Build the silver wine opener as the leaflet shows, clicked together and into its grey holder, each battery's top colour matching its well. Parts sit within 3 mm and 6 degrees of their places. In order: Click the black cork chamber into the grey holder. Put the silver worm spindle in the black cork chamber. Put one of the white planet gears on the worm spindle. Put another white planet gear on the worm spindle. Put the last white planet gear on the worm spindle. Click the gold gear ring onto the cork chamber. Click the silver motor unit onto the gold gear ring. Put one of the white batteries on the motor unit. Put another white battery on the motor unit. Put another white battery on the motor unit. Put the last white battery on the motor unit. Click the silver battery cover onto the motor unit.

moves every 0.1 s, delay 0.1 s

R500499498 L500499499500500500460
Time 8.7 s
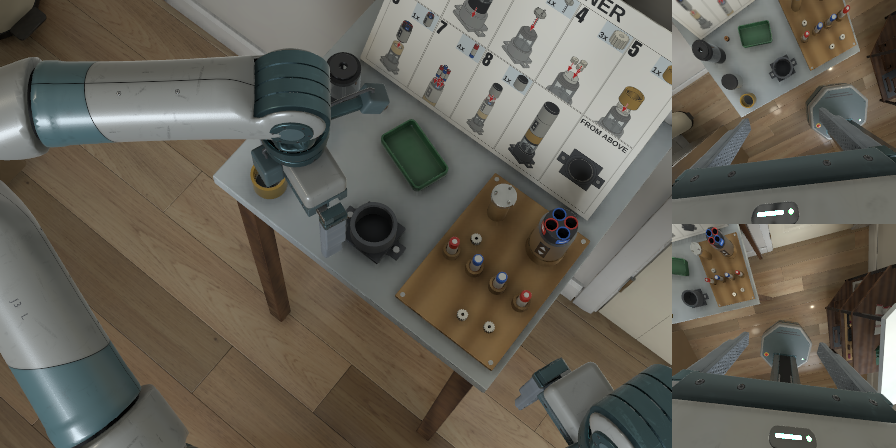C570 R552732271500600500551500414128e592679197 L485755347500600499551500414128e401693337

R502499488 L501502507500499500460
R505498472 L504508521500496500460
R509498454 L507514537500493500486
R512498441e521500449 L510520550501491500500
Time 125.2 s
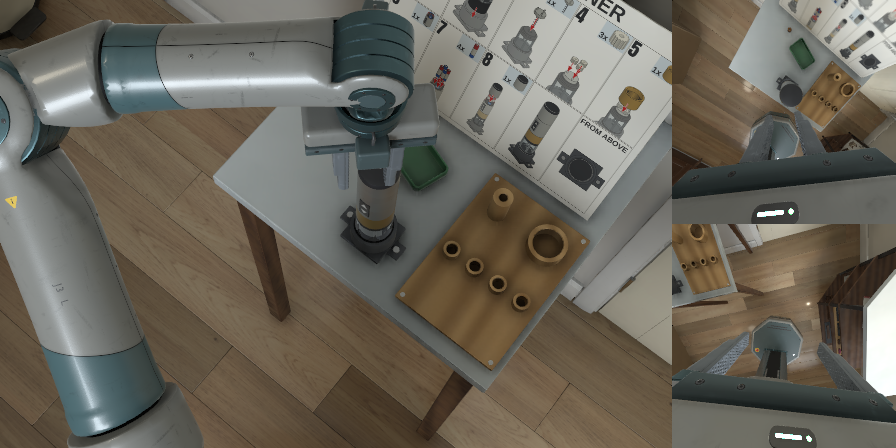C570 R558731244500600500551500414128e602680173 L503739348500600501599500510054e419686343

L491492482
hold
L497498494
hold
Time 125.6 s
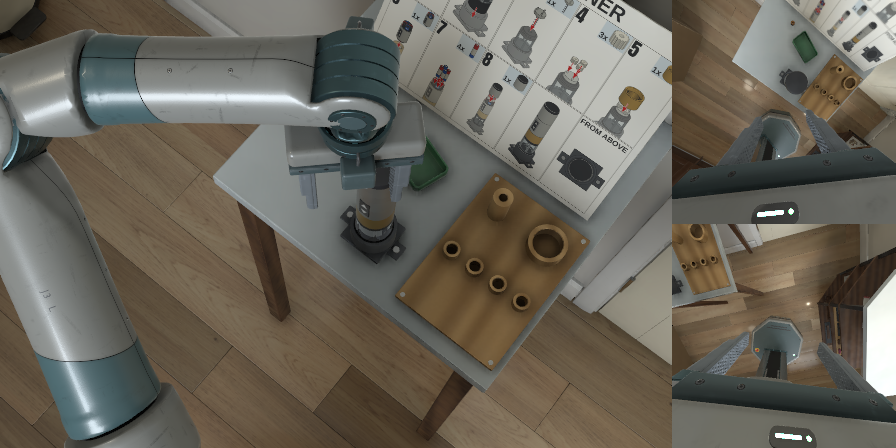C570 R558731244500600500551500414128e602680173 L500737343500600501599499510080e416686341

hold
hold
hold
hold
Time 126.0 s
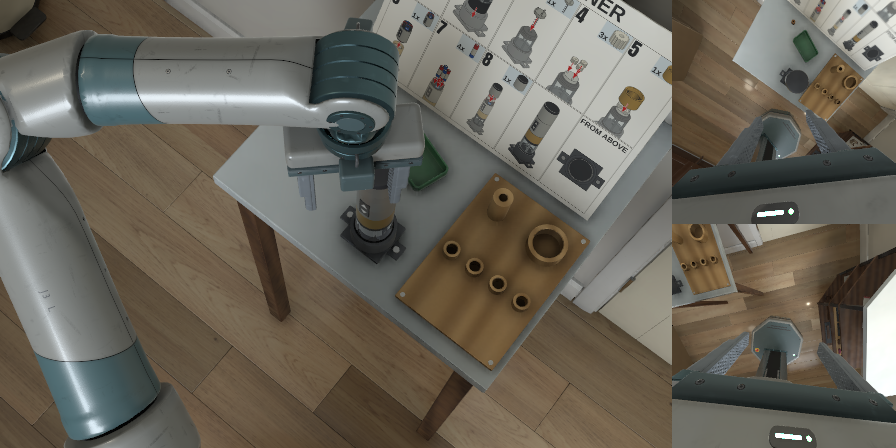C570 R558732244500600500551500414128e602680173 L499737342500600500599500510080e416686341

hold
hold
hold
hold
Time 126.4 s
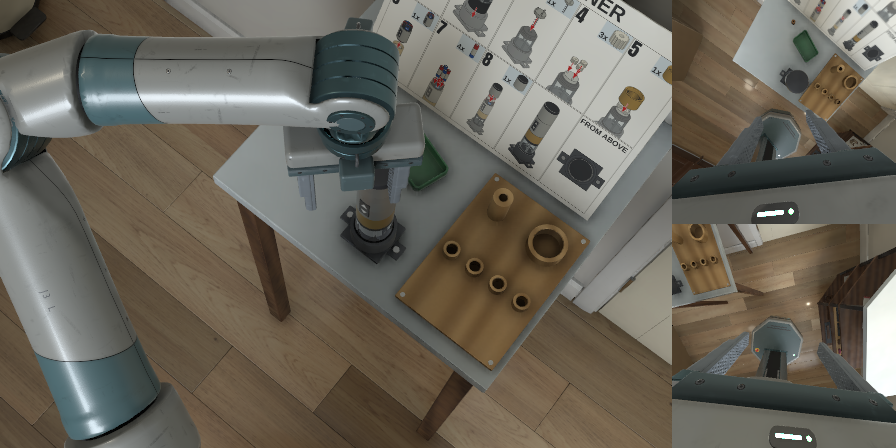C570 R558732244500600500551500414128e602680173 L500737342500600500599500510080e416686341

hold
hold
hold
hold
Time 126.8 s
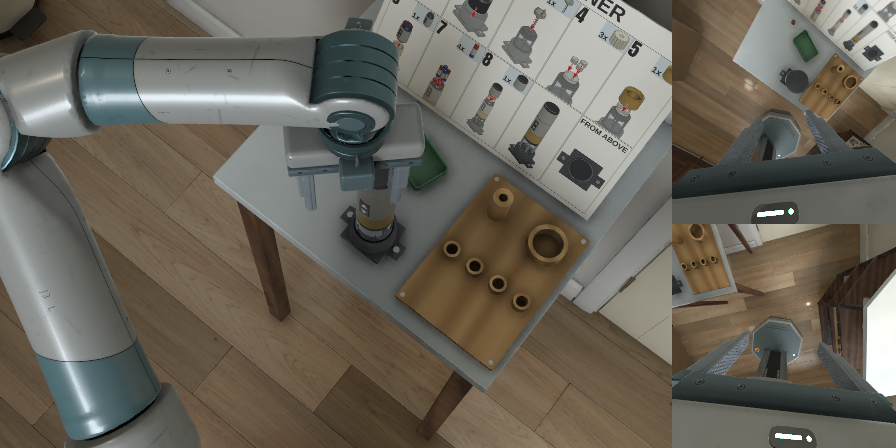C570 R558732244500600500551500414128e602680173 L500737342500600500599500510080e416686341

done
